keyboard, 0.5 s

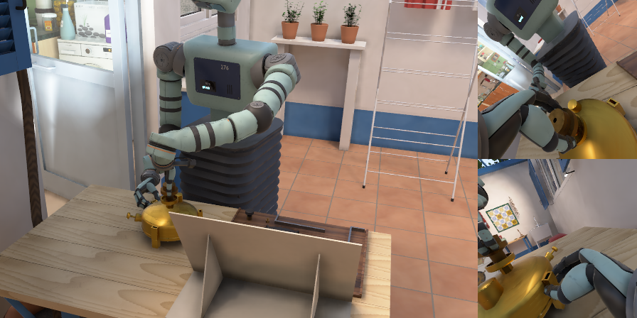R -251 751 1368, 57 36 -74, -79 0 -61, 14, tips 13 25 104, 19 51 105, 4 52 105. L -187 656 1294, -1 100 1, 12 1 -99, 46, tips 13 -9 105, 20 -67 105, 5 -67 105. Base. Camera 805, 1 39 92, 100 -3 0

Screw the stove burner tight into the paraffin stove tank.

R> x14 L> e1 z5 thumb 0 20 2 index 1 -13 2 middle 0 -12 2
